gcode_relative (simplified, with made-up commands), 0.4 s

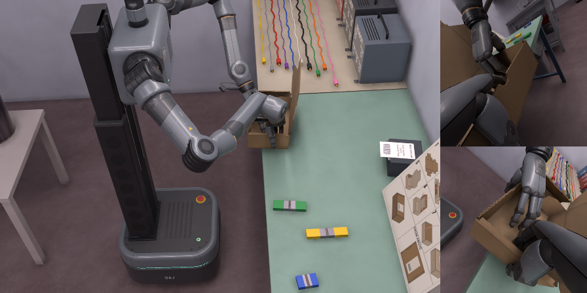R 483 -102 828, 3 -23 -97, 6 97 -23, 16, tips 14 34 122, 25 67 124, 6 66 124, -14 63 120. L 425 38 800, 6 -16 -98, -57 80 -17, 96, tips 17 21 117, 30 -114 119, 6 -121 118, -19 -115 118. Base. Camera 410 -1507 2181, -6 72 -69, 100 2 -7

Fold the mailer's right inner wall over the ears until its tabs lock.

T1 G91 G1 X-0.6 Y0.0 Z0.0 A0.0 B0.0 C0.0 S1.1
T2 M100 (thumb) -0.1 6.2 -2.1
T2 M100 (index) 1.0 -6.0 -3.9
T2 M100 (middle) 0.0 -5.7 -3.5
T2 M100 (ring) -1.4 -10.6 -7.4
